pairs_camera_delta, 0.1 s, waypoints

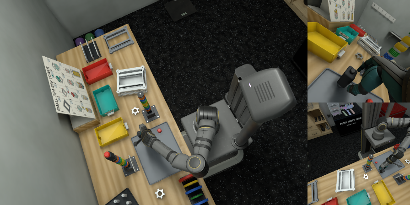R -72 187 1509, -5 42 91, -25 -88 40, 30, tips 13 10 105, 12 68 105, 6 36 62. Base. Camera 2268, -16 -37 -92

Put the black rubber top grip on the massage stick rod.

position x=-15 y=+6 z=+5 grip=-1 thumb thumb_x=+0 thumb_y=+0 thumb_z=+0 index index_x=+0 index_y=+0 index_z=+0 middle middle_x=+0 middle_y=+0 middle_z=+0 | base forward=+1 left=+0 turn_left=+0.0
